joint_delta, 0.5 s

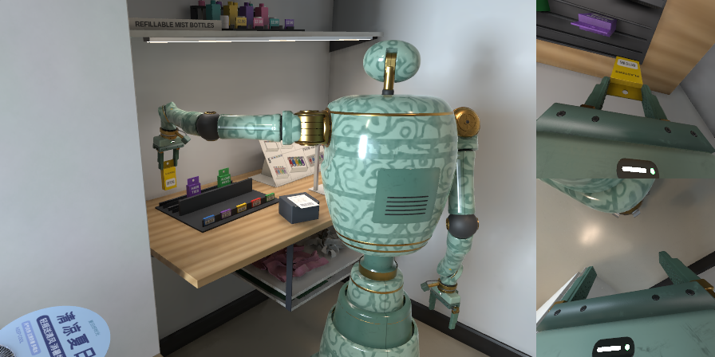R joints -18 -1 17 61 22 -43 66, 87 -311 468, 0 0 -100, 98 18 0, 110. L joints 88 81 -81 53 115 -95 42, 409 729 1001, 14 11 -98, -66 76 0, 54. Torso joints 339. Base. Camera -1205 494 1500, 94 -9 -33, -10 -100 1

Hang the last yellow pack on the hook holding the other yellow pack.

R501500500499500500500500 L571559539759545317770490 B500500500
